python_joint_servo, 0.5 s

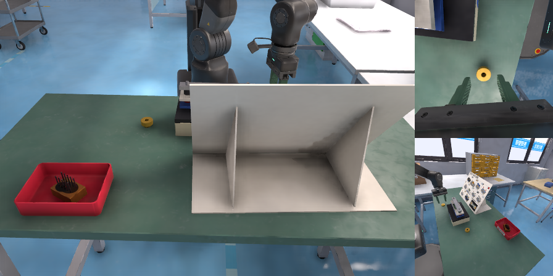R joints -37 19 106 0 55 -58, 388 168 59, 0 0 -100, -100 -9 0, 50. Torso joints 328. Base. Camera 1195 -120 485, -81 8 -58, 9 100 1
arm.servo_j([-0.649, 0.339, 1.844, 0.001, 0.958, -1.009])
arm.gripper.move(0.050)
torso.move(0.328)
base.move(0.000, 0.000, 0.000)

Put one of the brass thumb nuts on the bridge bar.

arm.servo_j([-0.651, 0.410, 1.883, 0.002, 0.847, -1.007])
